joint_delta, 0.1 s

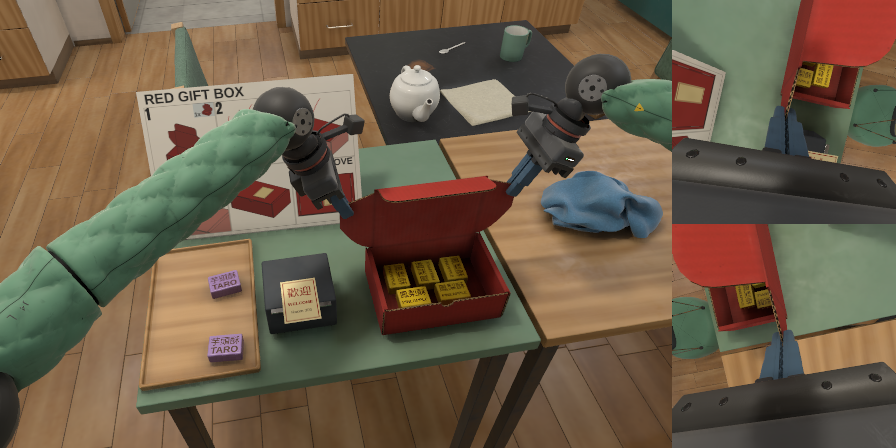R joints 104 48 -93 88 -63 80 -48, 868 -238 978, 2 42 -91, 100 -5 0, 2. L joints 103 34 -93 84 117 -76 -43, 881 60 977, -2 -42 -91, -100 4 0, 2. Torso joints 467. Base. Camera 267 191 1566, 70 -13 -71, -20 -98 -2

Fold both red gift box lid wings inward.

R513515487534480465593499 L511513489534476532597498
